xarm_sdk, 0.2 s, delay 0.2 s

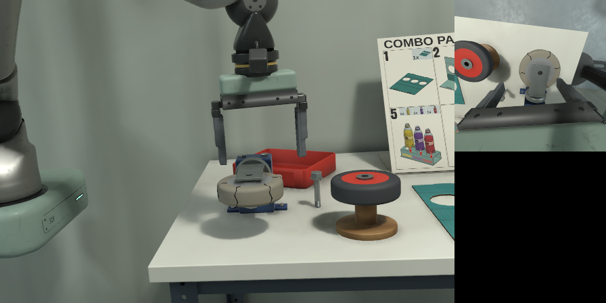R 552 -139 122, 0 0 -100, -98 -19 0, 110. Camera 599 -936 304, -12 97 -22, 99 11 -8
arm.set_servo_cartesian([552.2, -139.2, 122.1, -179.9, 0.1, -79.2])
arm.set_gripper_position(850)

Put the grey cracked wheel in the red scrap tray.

arm.set_servo_cartesian([531.8, -160.1, 120.4, -180.1, 0.3, -90.0])
